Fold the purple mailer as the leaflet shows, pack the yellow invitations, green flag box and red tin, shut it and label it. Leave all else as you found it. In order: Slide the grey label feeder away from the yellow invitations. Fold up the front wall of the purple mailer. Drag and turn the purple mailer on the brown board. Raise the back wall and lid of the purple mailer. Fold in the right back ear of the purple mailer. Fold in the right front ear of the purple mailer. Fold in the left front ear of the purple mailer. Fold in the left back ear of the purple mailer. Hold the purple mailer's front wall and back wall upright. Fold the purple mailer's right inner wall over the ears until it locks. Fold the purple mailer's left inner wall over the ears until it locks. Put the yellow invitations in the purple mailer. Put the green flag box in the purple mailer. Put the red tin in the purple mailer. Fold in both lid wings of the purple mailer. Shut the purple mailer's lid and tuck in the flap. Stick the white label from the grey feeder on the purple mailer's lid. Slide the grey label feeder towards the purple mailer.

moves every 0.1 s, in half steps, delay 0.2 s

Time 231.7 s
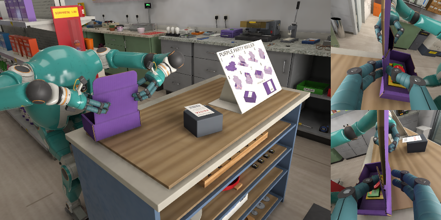C523 R437581465563546563562519424024t500478644i512519646m488520645e329569447 L462581486425546452439481577000t500506641i512490644m488490644e477571581

Rt500507498i500495499m500495499
Rt500507498i500495499m500495499
Rt500507498i500495499m500495499
Rt500507498i500495499m500495499 L500500500
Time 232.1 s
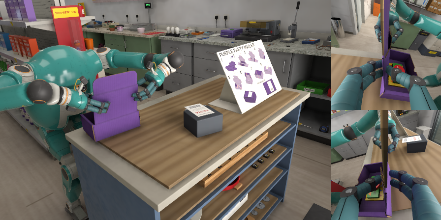C523 R437581465563546563562519424012t500484643i512513644m488515644e330569447 L462581486425546452439481577000t500506641i512490644m488490644e477571581

Rt500507498i500494499m500495499
Rt500508498i500493498m500495499 Lt500486493i500515494m500514494
Rt500509497i500492498m500495499 Lt500490496i500511496m500510496
R502500498t500510496i500491497m500494498
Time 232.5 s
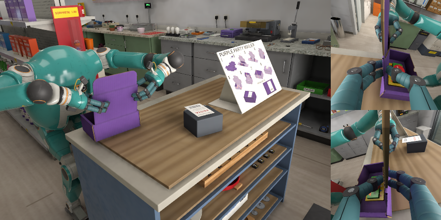C523 R437581465563546563562519424005t500488643i512510644m488510644e330569447 L462581486425546452439481577000t500507642i512490645m488490644e477571580

Rt500511496i500490497m500493498 Lt500488494i500512494m500512495
R504502500t500513495i500489496m500492498 Lt500486493i500514494m500514494
Rt500514494m500492497 Lt500484492i500515493m500515493
Rt500515493i500488495m500491496 Li500516493
Rt500516493i500487495m500490496 Lt500485492i500515493
Rt500512495i500490496m500492497 Lt500486493m500514494
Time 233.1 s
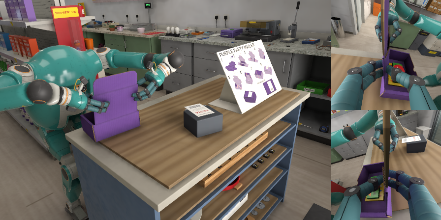C523 R438581465563546563562519424006t500487643i512511645m488510644e330569447 L462581486425546452439481577000t500507642i512490645m488491645e477571580

Rt500504498i500497499m500497499
R502502502t500499500i500501500m500501500 Lt500487494i500514494
Rt500498500i500502500m500502500 Lm500513494
Rt500497500i500503500m500504500
Rt500496500i500504500m500505500 Lt500488494i500513494m500512495
Rt500492501i500508501m500508501
Rt500491502i500508501m500508502 Lt500489495i500512495m500511495
Rt500491502i500507501m500507502
Rt500493501 Lt500490495
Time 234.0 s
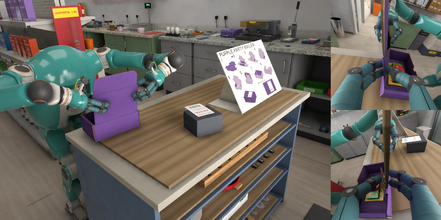C523 R438581465563546563562519424018t500480644i512516646m488516645e330569447 L462581486425546452439481577000t500507642i512490645m488490645e477571580

Lt500492496i500509496m500508496
R498500498 Lt500497499i500503499m500503499
Rm500501500 L500502500t500501500i500499500m500499500
R498500498t500501500 L500502502t500502500i500498500m500498500
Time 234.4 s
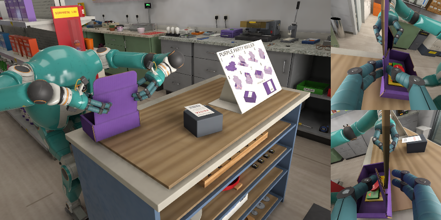C523 R438581465563546563562519424031t500472646i512521646m488521646e330569447 L462581486425546452439481577000t500507642i512490645m488490645e477571580

R496500498t500503500 Lt500503500i500497500m500497500
L500502502t500504500i500496500m500496500
R498500500t500497500i500508500m500507500 L502500502t500512501i500491500m500491500
R496500498t500493500i500509500m500509500 L502500502t500514503i500490501m500490501
